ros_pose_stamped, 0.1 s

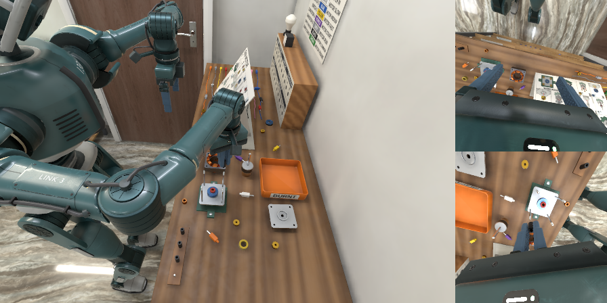R 498 -14 174, 0 0 -100, -87 -50 0, 10. L 317 155 275, 0 0 -100, 0 100 0, 110. Base. Camera 488 -463 687, 3 69 -72, 100 3 7
right_pose: {position: {x: 0.4976, y: -0.0137, z: 0.1741}, orientation: {x: 0.865, y: -0.502, z: 0.002, w: 0.000}}
right_gripper: {position: 0.0103}
left_pose: {position: {x: 0.3168, y: 0.1549, z: 0.2753}, orientation: {x: -0.001, y: 1.000, z: 0.000, w: 0.000}}
left_gripper: {position: 0.1100}
base: {forward: 0.0000, left: 0.0000, turn_left: 0.000}

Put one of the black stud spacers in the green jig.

right_pose: {position: {x: 0.4996, y: -0.0098, z: 0.1591}, orientation: {x: 0.865, y: -0.502, z: 0.003, w: -0.002}}
right_gripper: {position: 0.0000}
left_pose: {position: {x: 0.3169, y: 0.1547, z: 0.2754}, orientation: {x: -0.001, y: 1.000, z: 0.000, w: 0.000}}
base: {forward: 0.0001, left: 0.0002, turn_left: 0.000}
